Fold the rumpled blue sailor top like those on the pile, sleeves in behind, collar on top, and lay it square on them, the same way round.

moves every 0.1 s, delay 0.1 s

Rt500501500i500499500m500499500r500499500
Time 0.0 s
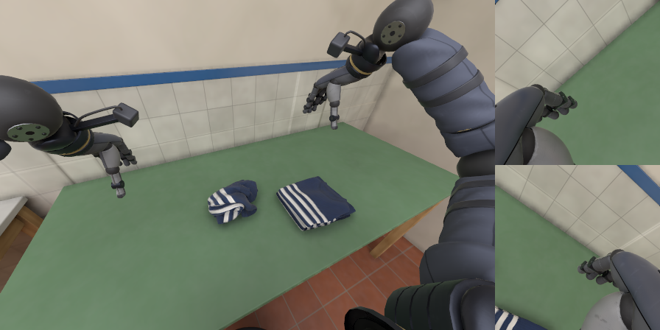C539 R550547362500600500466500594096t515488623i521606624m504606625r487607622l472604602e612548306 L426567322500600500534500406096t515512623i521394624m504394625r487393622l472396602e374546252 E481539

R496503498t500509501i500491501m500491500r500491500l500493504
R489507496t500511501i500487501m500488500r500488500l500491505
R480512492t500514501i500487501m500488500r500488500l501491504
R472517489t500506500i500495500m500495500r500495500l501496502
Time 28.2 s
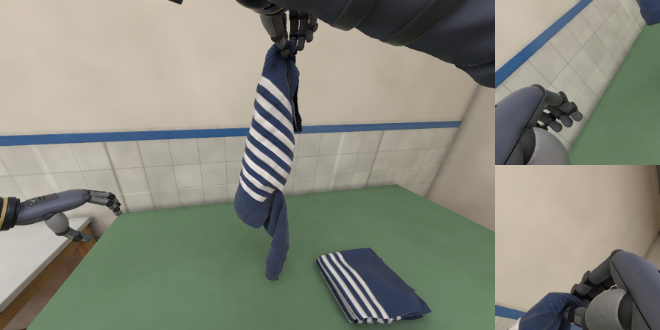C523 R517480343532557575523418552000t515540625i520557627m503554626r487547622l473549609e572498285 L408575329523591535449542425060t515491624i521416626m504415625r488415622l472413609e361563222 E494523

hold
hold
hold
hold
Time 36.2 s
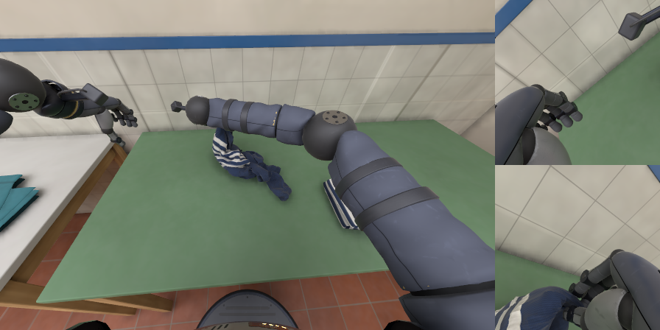C546 R478591388511594532530466589000t516540625i523556627m503553626r487547622l473549609e539549314 L414568345500599517501517401060t515491624i521416626m504415625r488415622l472413609e365555256 E500546

R487510497500492500500 L492500497500498500500
R484513496500490500500 L489500495500498500500
R482514496500488500500 L488500495501498500500
R482513496500488500500 L489500495501497500500
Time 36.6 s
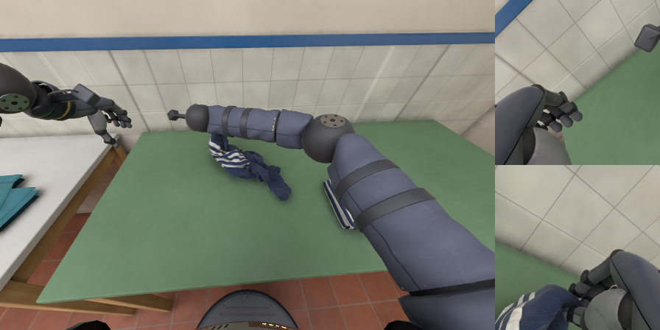C546 R472595387507594533519466592000t517540625i523556627m503553626r487547622l473549609e539550314 L410568343499598517503517402060t515491624i521416626m504415625r488415622l472413609e364555253 E500546

R482513496500488500500 L489500495500497500500
R482514496500488501500 L489499495500498500500
R483514496500488501500e501515500 L488499496500498500500
R483513496500489500500e501519499 L489500496500498500500
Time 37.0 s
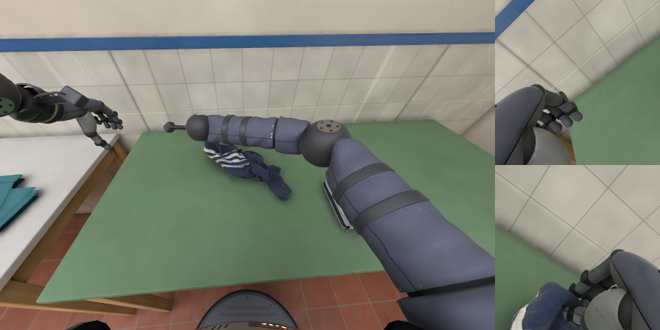C546 R464601385501594534502466594000t517540625i523556627m503553626r487547622l473549609e538553315 L405568341499598518507518402060t515491624i521416626m504415625r488415622l472413609e363555248 E500546

R482514495500489500500e497516499 L489501495500497500500
R481514494500490500500 L488502495499497500500
R481513493500491500500 L486501497500497500500
R481513492500491501500 L486502497500497500500
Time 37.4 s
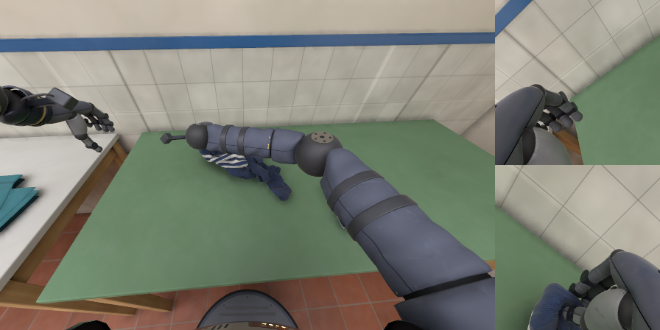C546 R455608382495594533485466593000t517540625i523556627m503553626r488547622l473549609e536561314 L399568339498598518512518402060t515491624i521416626m504415625r488415622l472413609e362553243 E500546

R482514491500491501500 L487503497500497500500
R482514491500491500500 L487503497500498500500
R481514492500492500500 L486503497500498500500
R482513492501492500500 L486502497500497500500
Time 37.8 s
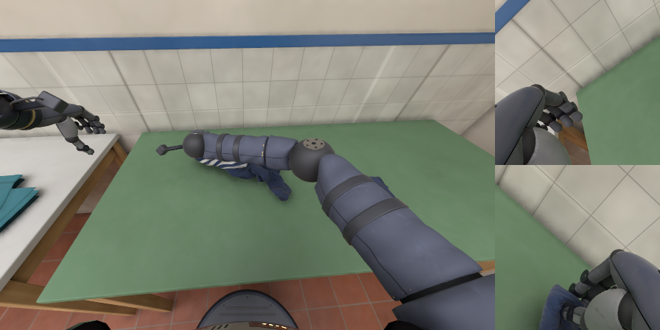C546 R446614378491594532474466590000t517540625i523556627m503553626r488547622l473549609e533564312 L393570338498598517515517403060t515491624i521416626m504415625r488415622l472413609e361553238 E500546

R485511493501493500500e493509497 L489502498500497500500
R490508495500495501500e495511498 L493501499
R495504498t502535482e500507498 L497501499
Re501503499
